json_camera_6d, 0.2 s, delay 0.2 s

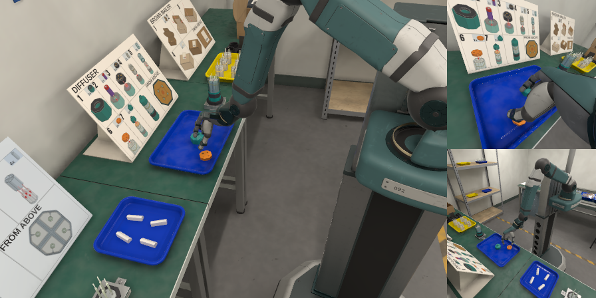R -80 -30 1092, -40 78 47, -32 -60 73, 32, tips 15 14 125, 15 80 125, 6 43 74. Base. Camera 758, -5 -76 -65
{"arm": {"position": [-0.080, -0.030, 1.092], "rotation": [-0.857, -0.144, -0.494, -0.320, -0.603, 0.731], "gripper": 0.032, "thumb": [0.015, 0.014, 0.125], "index": [0.015, 0.080, 0.125], "middle": [0.006, 0.043, 0.074]}, "base": [0.000, 0.000, 0.000]}

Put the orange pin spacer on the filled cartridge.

{"arm": {"position": [-0.066, -0.022, 1.097], "rotation": [-0.840, -0.244, -0.484, -0.245, -0.626, 0.740], "gripper": 0.032, "thumb": [0.015, 0.014, 0.125], "index": [0.015, 0.080, 0.125], "middle": [0.006, 0.044, 0.074]}, "base": [0.000, 0.000, 0.000]}
